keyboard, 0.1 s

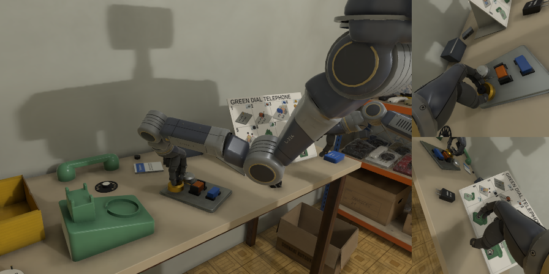R 410 375 955, -21 93 29, -93 -28 23, 63, tips 14 7 125, 24 85 125, 6 86 126, -9 40 66, -21 39 59. L -72 438 801, 1 100 0, -33 0 -95, 25, tips 16 -26 124, 23 -67 125, 6 -66 124, -10 -43 56, -22 -42 51. Base. Camera 489, 2 34 94, 100 -5 0

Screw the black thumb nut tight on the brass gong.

L> a1 q12 thumb -1 0 0 ring 0 1 3
